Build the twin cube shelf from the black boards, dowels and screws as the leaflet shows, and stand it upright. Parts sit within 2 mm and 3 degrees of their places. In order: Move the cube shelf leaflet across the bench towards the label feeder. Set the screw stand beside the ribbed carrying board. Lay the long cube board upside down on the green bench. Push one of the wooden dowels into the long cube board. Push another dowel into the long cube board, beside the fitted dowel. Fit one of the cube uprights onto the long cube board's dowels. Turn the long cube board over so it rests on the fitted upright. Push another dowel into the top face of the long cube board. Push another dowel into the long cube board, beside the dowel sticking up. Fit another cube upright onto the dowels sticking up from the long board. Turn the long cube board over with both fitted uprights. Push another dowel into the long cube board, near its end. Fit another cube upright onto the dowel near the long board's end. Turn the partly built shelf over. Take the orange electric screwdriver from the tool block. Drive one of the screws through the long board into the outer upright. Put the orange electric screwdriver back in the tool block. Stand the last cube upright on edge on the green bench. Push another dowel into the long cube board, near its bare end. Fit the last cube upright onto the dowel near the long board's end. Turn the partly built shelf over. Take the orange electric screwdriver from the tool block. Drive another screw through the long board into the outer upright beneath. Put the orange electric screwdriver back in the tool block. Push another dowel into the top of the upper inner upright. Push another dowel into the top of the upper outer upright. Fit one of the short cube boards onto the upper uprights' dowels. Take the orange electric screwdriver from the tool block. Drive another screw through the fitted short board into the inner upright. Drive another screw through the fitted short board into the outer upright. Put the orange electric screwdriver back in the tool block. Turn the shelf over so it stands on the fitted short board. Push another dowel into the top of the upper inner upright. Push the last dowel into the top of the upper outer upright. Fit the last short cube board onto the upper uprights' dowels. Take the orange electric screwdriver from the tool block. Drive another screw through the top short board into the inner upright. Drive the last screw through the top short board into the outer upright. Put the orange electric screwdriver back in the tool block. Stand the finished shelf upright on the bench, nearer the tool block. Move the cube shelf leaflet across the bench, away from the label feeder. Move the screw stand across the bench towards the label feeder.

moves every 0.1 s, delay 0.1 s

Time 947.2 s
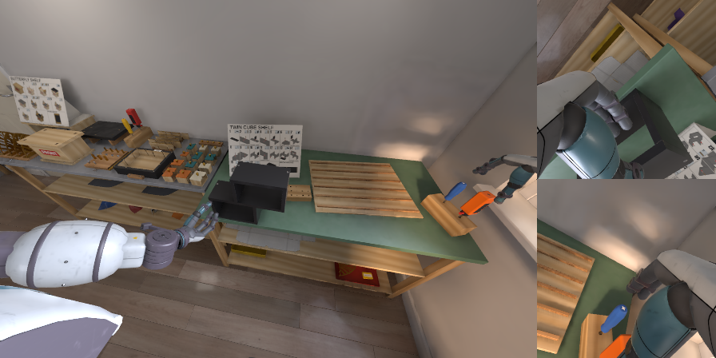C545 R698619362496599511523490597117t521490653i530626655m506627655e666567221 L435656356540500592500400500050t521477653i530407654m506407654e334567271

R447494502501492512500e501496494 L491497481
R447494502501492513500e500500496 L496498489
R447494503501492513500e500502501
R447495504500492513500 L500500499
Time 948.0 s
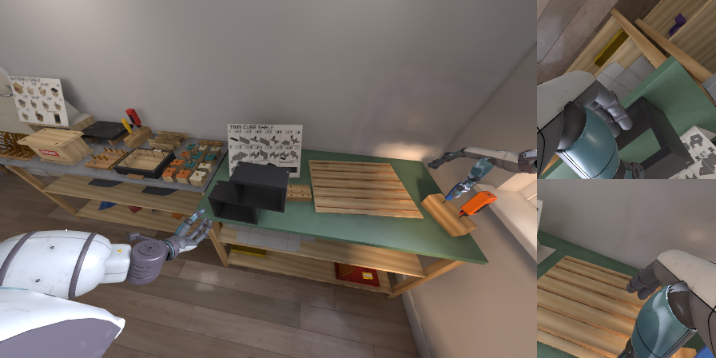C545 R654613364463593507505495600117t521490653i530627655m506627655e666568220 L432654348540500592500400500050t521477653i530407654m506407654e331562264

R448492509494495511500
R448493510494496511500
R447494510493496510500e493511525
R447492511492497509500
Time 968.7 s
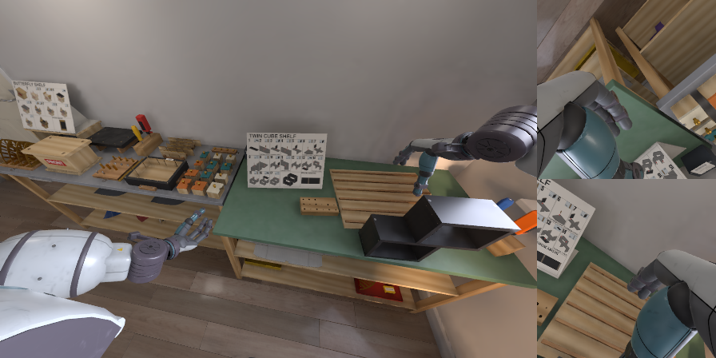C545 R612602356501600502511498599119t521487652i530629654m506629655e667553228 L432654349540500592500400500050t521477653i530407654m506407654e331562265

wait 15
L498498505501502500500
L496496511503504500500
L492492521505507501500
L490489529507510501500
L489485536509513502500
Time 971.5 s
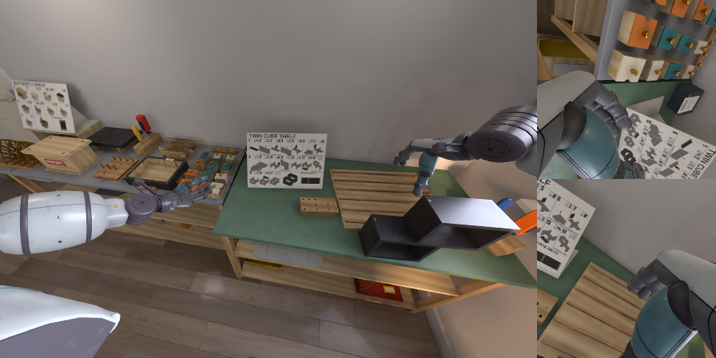C545 R612602356501600502511498599119t521487652i530629654m506629655e667553228 L431637382579487561509406468050t521477653i530407654m506407654e331559267

L511482527507512509500
L512482526507511509500
L515479529508513511500
L517479530508514512500e511497526
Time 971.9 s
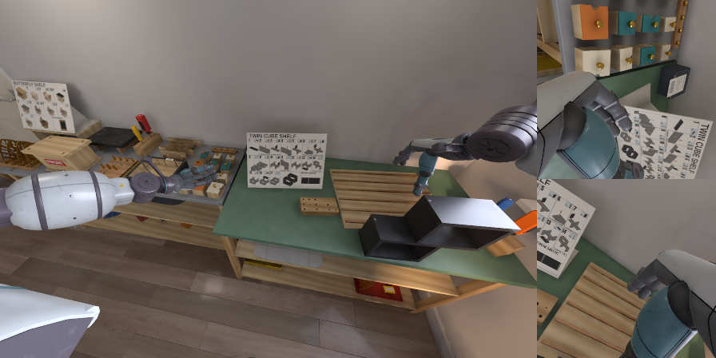C545 R612602356501600502511498599119t521487652i530629654m506629655e667553228 L437629393589492545514411456050t521477653i530407654m506407654e334558275

L517480529508513512500
L518481528508513512500
L520478529508513512500
L521479528508513512500
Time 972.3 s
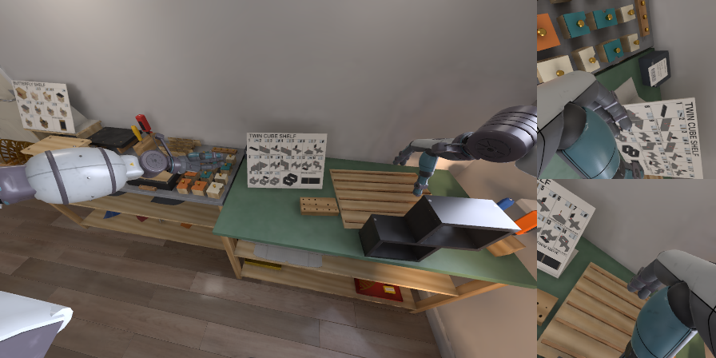C545 R612602355501600502511498599119t521487652i530629654m506629655e667553228 L444621404596504526519420443050t521477653i530407654m506407654e338557285

L522480527508513512500
L523481527507513513500
L525481526507513513500
L525481526508513513500
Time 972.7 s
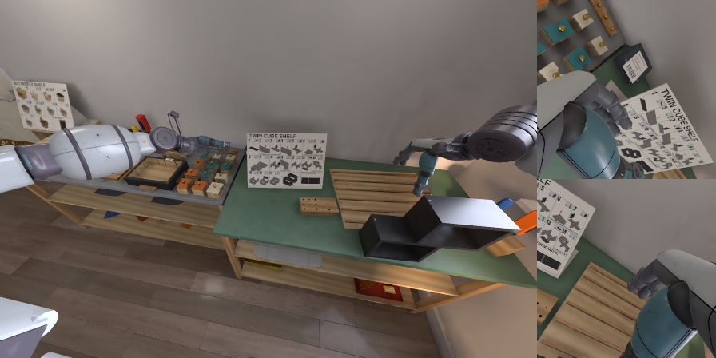C545 R612602355501600502511498599119t521487652i530629654m506629655e667553228 L453614414598519509520430431050t521477653i530407654m506407654e346556297

L526482525508512513500e525490532
L526482525508512513500e527488533
L527483524507512514500
L528487523507512514500
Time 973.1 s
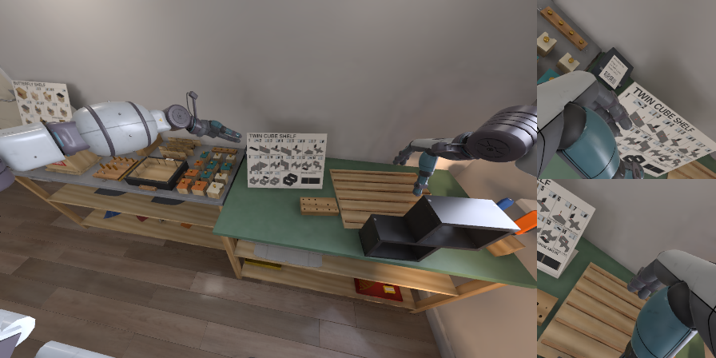C545 R612602356501600502511498599119t521487652i530629654m506629655e667553228 L464607424593536494518442421050t521477653i530407654m506407654e356553311

L529486523508511514500
L529487522507511514500
L530488521507511515500
L531489521507511515500
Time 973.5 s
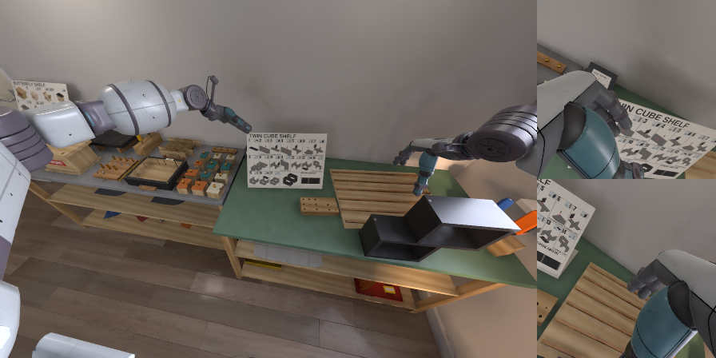C545 R612602356501600502511498599119t521487652i530629654m506629655e667553228 L475602433582555484514453413050t521477653i530407654m506407654e369549323

L532491521507510515500
L533493520507510515500e543482526
L533494519507510516500
L533495518507509517500
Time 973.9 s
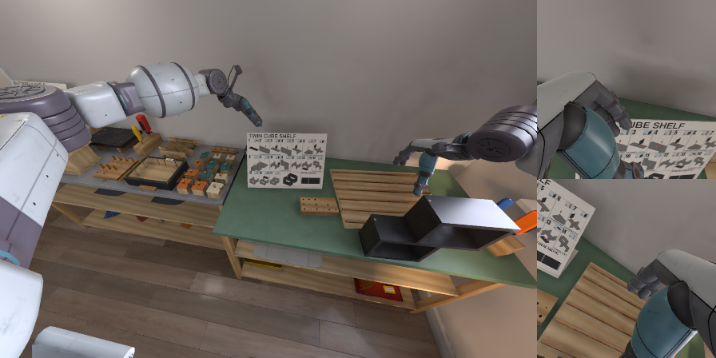C545 R612602355501600502511498599119t521487652i530629654m506629655e667553228 L487599441566572478509464407050t521477653i530407654m506407654e386543335

L534498517506508517500
L535501517505508517500
L536502517505508517500
L536505516505508518500
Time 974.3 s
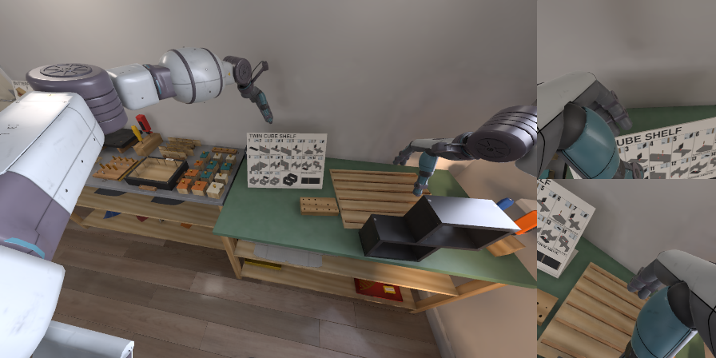C545 R612602356501600502511498599119t521487652i530629654m506629655e667553228 L500599449544587477504473404050t521477653i530407654m506407654e407537344

L537507514505507518500
L536508513504506518500
L535510513504506517500
L530513510503505515500
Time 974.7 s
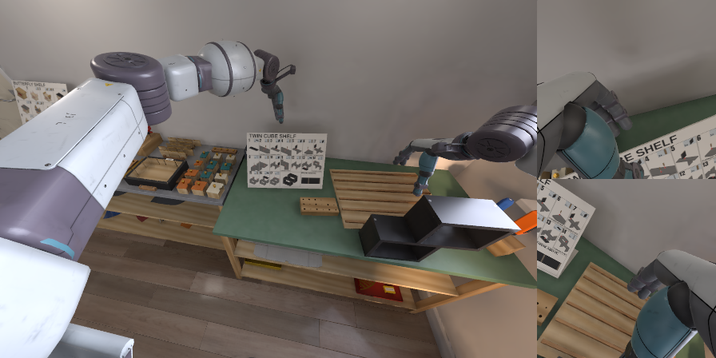C545 R612602355501600502511498599119t521487652i530629654m506629655e667553228 L513601455519596479499478402050t521477653i530407654m506407654e433535349

L524518506502504512500
L514520503502503509500
L506519500
L501514499
